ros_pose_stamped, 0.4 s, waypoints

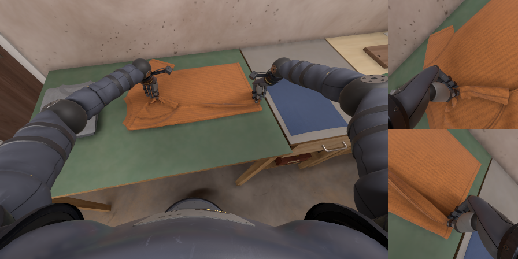R 653 -313 860, -33 -5 -94, 93 16 -34, 0, tips 15 38 126, 21 52 126, 4 51 126, -13 47 121, -28 49 110. L 672 193 864, -25 -4 -97, -95 -16 25, 0, tips 16 -41 125, 21 -54 127, 3 -50 125, -12 -47 122, -28 -49 110. Base. Head 0 60. Camera 116 0 1492, 50 0 -87, 0 -100 0
right_pose: {position: {x: 0.6533, y: -0.3131, z: 0.8602}, orientation: {x: -0.635, y: -0.753, z: 0.129, w: 0.111}}
right_gripper: {position: 0.0000}
right_thumb: {thumb_x: 0.0151, thumb_y: 0.0376, thumb_z: 0.1257}
right_index: {index_x: 0.0211, index_y: 0.0521, index_z: 0.1262}
right_middle: {middle_x: 0.0037, middle_y: 0.0511, middle_z: 0.1257}
right_ring: {ring_x: -0.0125, ring_y: 0.0469, ring_z: 0.1214}
right_little: {little_x: -0.0277, little_y: 0.0486, little_z: 0.1096}
left_pose: {position: {x: 0.6724, y: 0.1934, z: 0.8640}, orientation: {x: 0.758, y: -0.640, z: -0.082, w: 0.096}}
left_gripper: {position: 0.0000}
left_thumb: {thumb_x: 0.0155, thumb_y: -0.0405, thumb_z: 0.1253}
left_index: {index_x: 0.0213, index_y: -0.0539, index_z: 0.1267}
left_middle: {middle_x: 0.0033, middle_y: -0.0496, middle_z: 0.1249}
left_ring: {ring_x: -0.0124, ring_y: -0.0470, ring_z: 0.1220}
left_little: {little_x: -0.0276, little_y: -0.0487, little_z: 0.1096}
base: {forward: 0.0000, left: 0.0000, turn_left: 0.000}
head: {pan: -0.001, tilt: 1.051}

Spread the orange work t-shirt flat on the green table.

right_pose: {position: {x: 0.6566, y: -0.3132, z: 0.8596}, orientation: {x: -0.637, y: -0.755, z: 0.121, w: 0.101}}
right_thumb: {thumb_x: 0.0176, thumb_y: 0.0616, thumb_z: 0.1152}
right_index: {index_x: 0.0201, index_y: 0.0416, index_z: 0.1212}
right_middle: {middle_x: 0.0042, middle_y: 0.0501, middle_z: 0.1232}
right_ring: {ring_x: -0.0125, ring_y: 0.0519, ring_z: 0.1224}
right_little: {little_x: -0.0287, little_y: 0.0546, little_z: 0.1101}
left_pose: {position: {x: 0.6753, y: 0.1935, z: 0.8633}, orientation: {x: 0.758, y: -0.641, z: -0.075, w: 0.090}}
left_gripper: {position: 0.0001}
left_thumb: {thumb_x: 0.0176, thumb_y: -0.0620, thumb_z: 0.1148}
left_index: {index_x: 0.0198, index_y: -0.0434, index_z: 0.1217}
left_middle: {middle_x: 0.0043, middle_y: -0.0496, middle_z: 0.1234}
left_ring: {ring_x: -0.0125, ring_y: -0.0515, ring_z: 0.1220}
left_little: {little_x: -0.0291, little_y: -0.0557, little_z: 0.1101}
